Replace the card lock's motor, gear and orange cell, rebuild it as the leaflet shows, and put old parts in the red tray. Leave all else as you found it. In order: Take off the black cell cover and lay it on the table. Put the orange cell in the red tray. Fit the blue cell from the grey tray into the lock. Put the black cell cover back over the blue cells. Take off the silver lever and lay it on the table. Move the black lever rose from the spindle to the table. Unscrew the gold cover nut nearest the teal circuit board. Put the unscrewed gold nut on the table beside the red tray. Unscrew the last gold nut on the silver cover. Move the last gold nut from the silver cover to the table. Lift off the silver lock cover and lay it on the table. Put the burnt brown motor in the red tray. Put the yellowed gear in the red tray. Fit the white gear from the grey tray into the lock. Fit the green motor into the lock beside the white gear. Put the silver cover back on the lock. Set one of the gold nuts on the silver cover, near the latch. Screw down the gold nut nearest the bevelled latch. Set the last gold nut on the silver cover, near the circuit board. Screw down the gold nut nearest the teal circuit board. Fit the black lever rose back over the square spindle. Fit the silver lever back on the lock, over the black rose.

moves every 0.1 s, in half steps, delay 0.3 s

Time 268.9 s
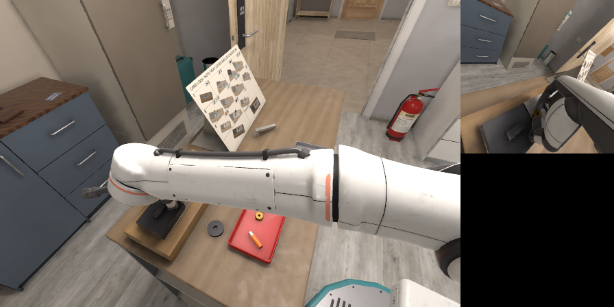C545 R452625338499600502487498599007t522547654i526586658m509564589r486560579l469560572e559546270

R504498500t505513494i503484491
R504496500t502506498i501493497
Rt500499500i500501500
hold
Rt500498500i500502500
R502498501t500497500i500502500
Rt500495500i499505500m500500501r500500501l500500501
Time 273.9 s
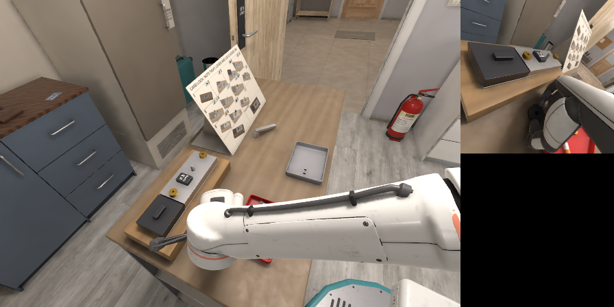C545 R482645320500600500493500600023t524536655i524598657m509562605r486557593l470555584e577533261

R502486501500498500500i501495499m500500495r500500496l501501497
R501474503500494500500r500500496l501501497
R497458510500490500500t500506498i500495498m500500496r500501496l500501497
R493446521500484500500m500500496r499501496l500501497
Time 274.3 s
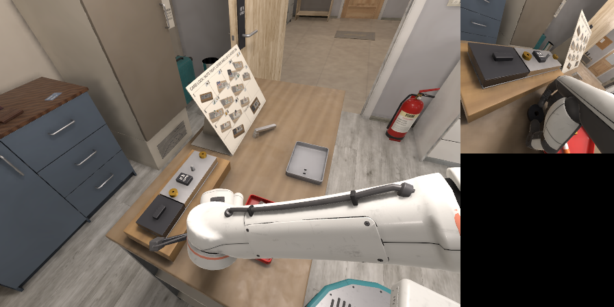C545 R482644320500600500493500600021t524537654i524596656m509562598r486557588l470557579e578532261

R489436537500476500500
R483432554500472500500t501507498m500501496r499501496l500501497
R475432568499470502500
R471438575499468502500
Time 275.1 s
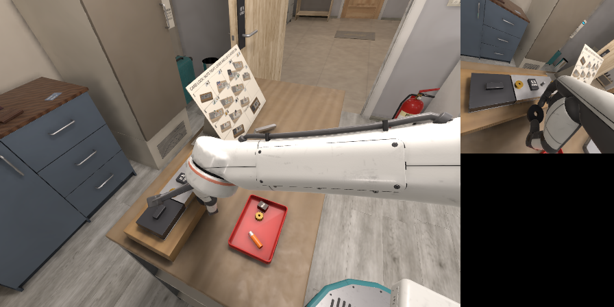C545 R475621338501600499460501592021t524537655i524596656m509563590r486559580l469559573e582532267

R475476568501476503500
R477486560501480503500
R482500547501484503500
R490514531500488504500
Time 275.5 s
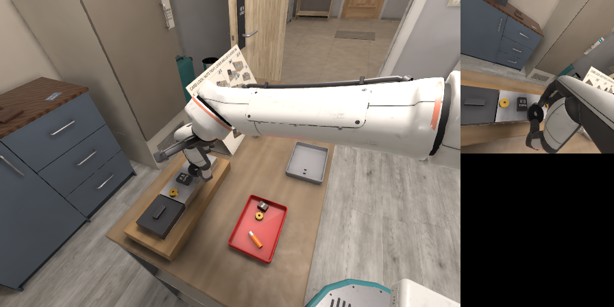C545 R469613355502600499441502580022t524537655i524596656m509564589r486560580l469560573e576537276

R496516516500492504500
hold
R501502498
hold
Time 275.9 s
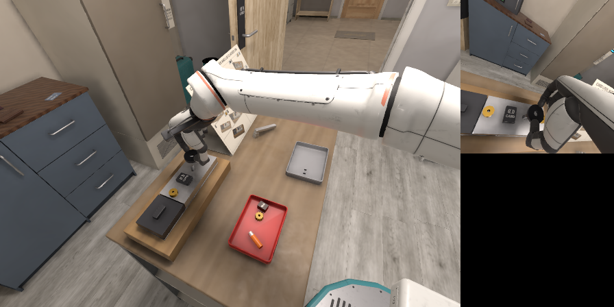C545 R465614364502600499432502573022t524537655i524596656m509564589r486560580l469560573e573541282

hold
hold
hold
R501498498
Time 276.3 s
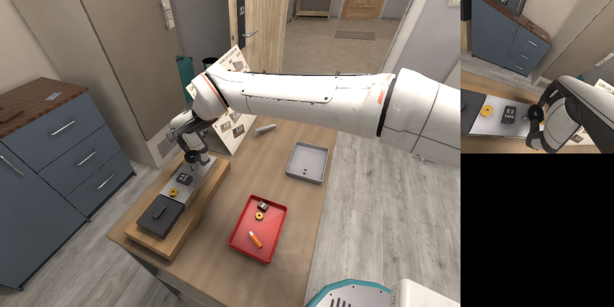C545 R465615365501600499431501573022t524537655i524596656m509564589r486560580l469560573e573541282

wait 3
R497512489493498496500
R491524482488498493500
R494524486491500495500
R500514496496500500500
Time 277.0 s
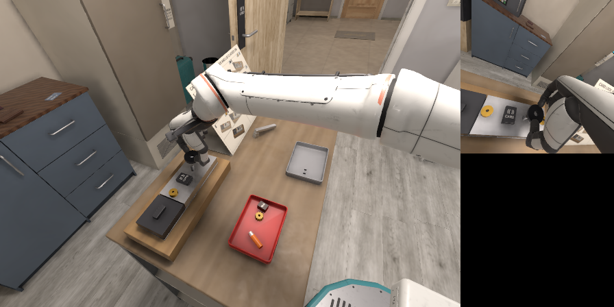C545 R465616364502600497431503572022t524537655i524596656m509564589r486560580l469560573e572541283

R503508499
R503508499
R503506499
R503504499
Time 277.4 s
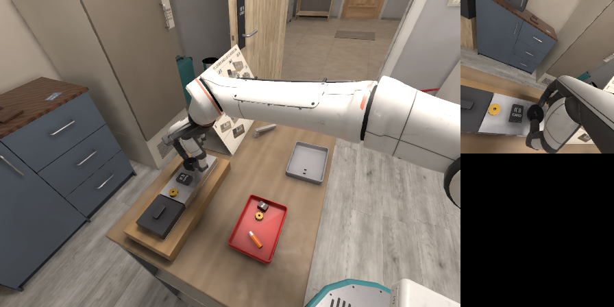C545 R464620362504600492431508572022t524537655i524596656m509564589r486560580l469560573e570543284

R502502501
hold
hold
hold
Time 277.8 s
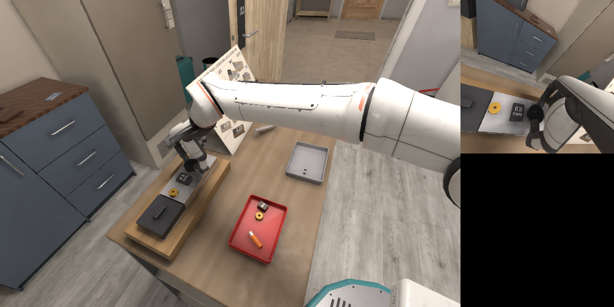C545 R464622362504600492431508572022t524537655i524596656m509564589r486560580l469560573e570543284

R503502499
R501508498
R501514498
R503516499
R503512499
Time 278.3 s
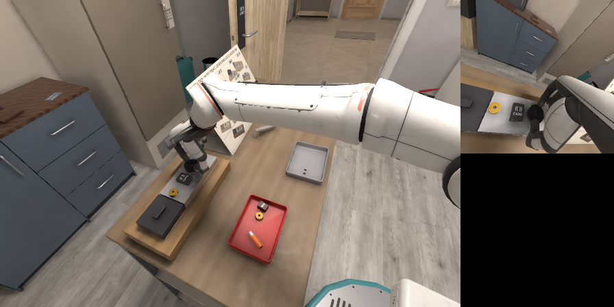C545 R464623362503600492431508572022t524537655i524596656m509564589r486560580l469560573e570543284

R503508499
hold
hold
hold
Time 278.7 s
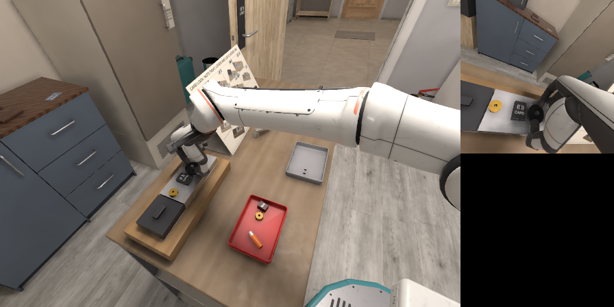C545 R464626362503600492431508572022t524537655i524596656m509564589r486560580l469560573e570544284

Rt500504499i500497500
Rt500500499i500499500
Rt500499500i500501500
R501496498t500498500i500502500
R501494498t500498500i500503499
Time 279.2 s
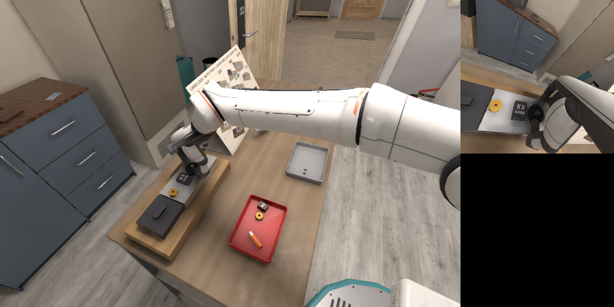C545 R464626362503600492431508572022t524537655i524597656m509564589r486560580l469560573e570544284

R502490501t500496500i500503500m500499502r500499501l500499501
R502480501m500499508r500499502l501497504
R504464502m500497510r500498509l502496506
R511444506498502504500m500498511r500500507l501499506
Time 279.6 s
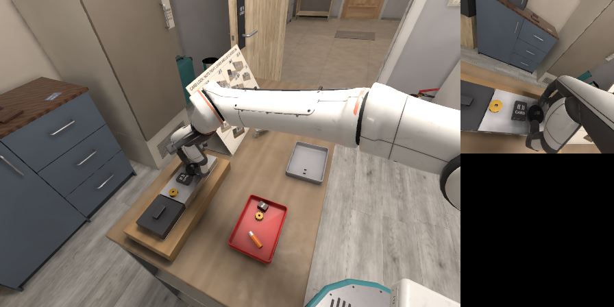C545 R464626362503600492431508572025t524535655i524599656m509564589r486560580l469560573e570544284

R518430517496504507500m500500508r500499504l500499503
R536428535494504508500t499500500m499501506r500500503l500500502
R552438552494504508500r500500503l500500502
R564460563494504508500r500500503l501500502
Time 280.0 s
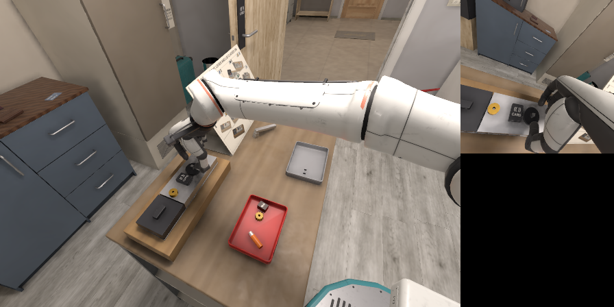C545 R465614363501600492432507573028t524532655i524600656m509561602r486559588l469557580e572542284

R571478571493504510500r500500503l501500502
R573498572493506510500l501500502
R573508572495506509500r500499502l500500502
R571518571495504509500
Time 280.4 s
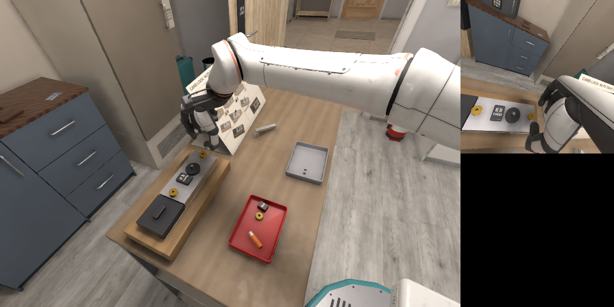C545 R478605376494599487433506574028t523532655i524600656m508562605r486558591l470556582e579540288

R573524572495504509500r500499501l500499501
R569530570495506509500
R568532568497506510500
R568538568497506510500
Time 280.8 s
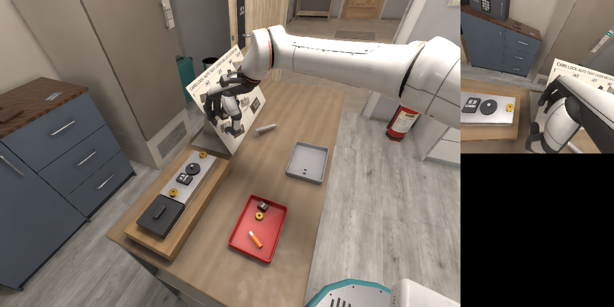C545 R493609392487598483435504576028t523532655i524600656m508562605r486557593l469556584e585542295

R566540564495506509500
R563542560495504509500
R555542554497504510500
R546542545498504508500
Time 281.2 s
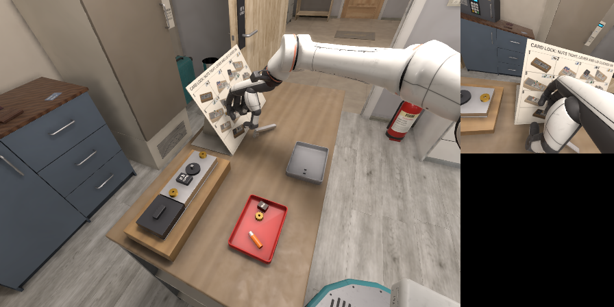C545 R506616405480596481438503578028t523532655i524600656m508562605r486557594l469555584e589546303

R536538535497504505500
R526534523498504504500
R518528514500502504500
R509516505501502503500
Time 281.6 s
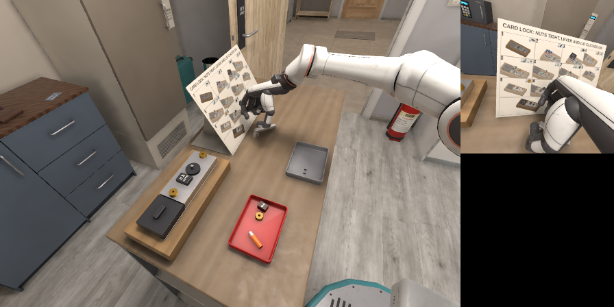C545 R518626417473594478440502580028t523532655i524600656m508562605r486557594l469555584e593551311

hold
R499496497
hold
hold
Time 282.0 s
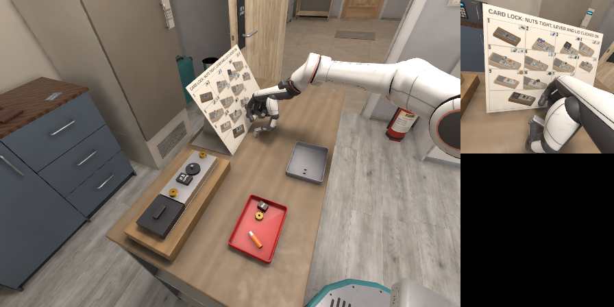C545 R520631419471593478441501581028t523532655i524600656m508562605r486557594l469555584e594553313

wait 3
R500498496
hold
hold
R501496498
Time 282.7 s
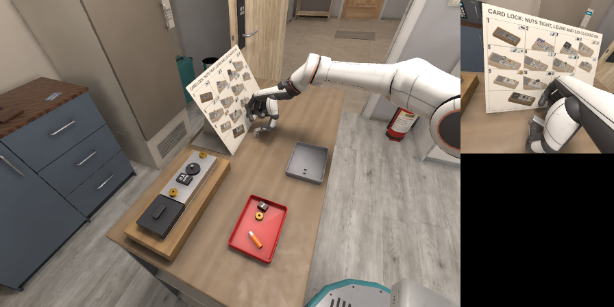C545 R520631419471593478441501581028t523532655i524600656m508562605r486557594l469555584e594553313

R501504498500502500500t501507500i500495500
R501520498500504500500
R500530500502504501500i500495500
R500530500t500501499i500499499
R501524498t500502499i500497499m501500497r500501497l501501498
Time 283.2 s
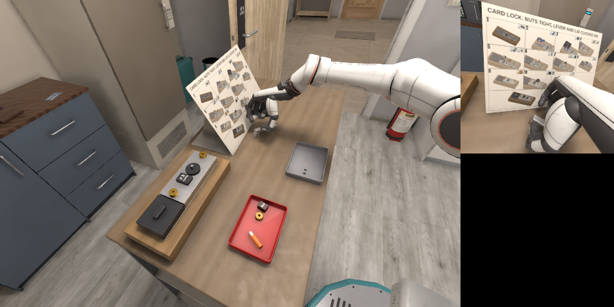C545 R520633419471593478442501582021t524537655i524597656m508562605r486557594l469555584e594553313

R502520496t500497500i500499500m500500501r499500500l501500500
R501512498t500499500i500498500m500499500r500500499l501500500
R501504498t500500501i500500501m500500502r500500502l500500502
Rt500503500i500498500m500501500r500500501l500500501
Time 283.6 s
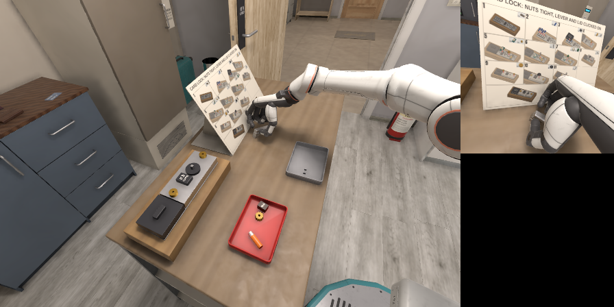C545 R520639419470593479443500582018t524539654i524594656m509562603r486557592l470556583e593554313

Rt500501500i500500501m500500501
hold
Rt501504500i501495500m500500501
hold
Rt500504500i500494499
Rt500502500i500495500
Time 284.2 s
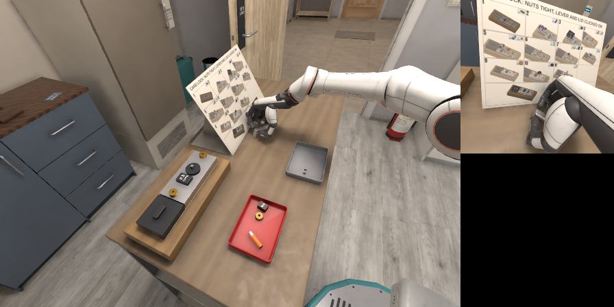C545 R520640419470593479443500582016t524540654i524593657m509561605r486557594l470555585e593554313

Rt500502500i500495500
Rt500502500i501495500
Rt500503500i501495500
Rt500504500i501495500
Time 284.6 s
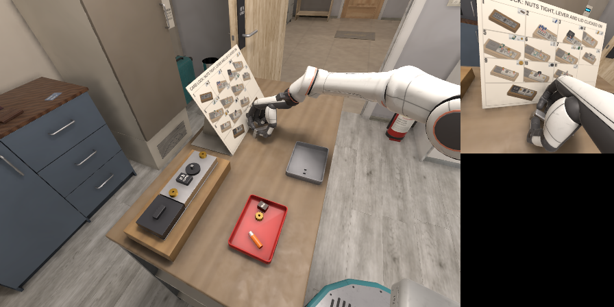C545 R520640419470593479443500582008t524544655i525587657m509562606r486557594l470555585e593554313

Rt500504500i500501500
Rt500504498i500495497m500500499r500500499l500500499
Rt502515493i503484491m500500496r500500496l501501497
Rt503524487i505474484m500499495l501501496
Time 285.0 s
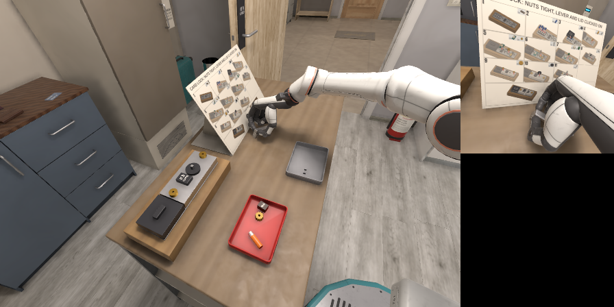C545 R520640419470593479443500582004t524547655i526583657m509562606r486557594l470555585e593554313

R500490496500502500500t504527485i506473483m500500495r500500496l501501496
R497474494498504499500t503528485i505472483m500500495r500500496l501501496
R487458482499510497500m500500496r500500496
R472450467499520497500i506472482m500500496r500501496l500501497
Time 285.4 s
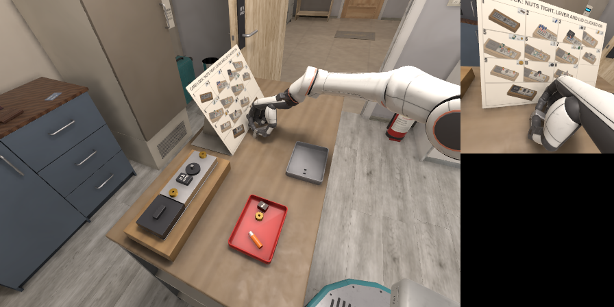C545 R520640419470593479443500582002t525548654i527582656m509561601r486557590l470556581e593553313

R458448451500528496500i506472481m500500496r500501496l500501497
R447450438499530493500m500500496r500501496l500501497
R442452431498532495500m500500496r500501496l500501497
R442458431498532495500
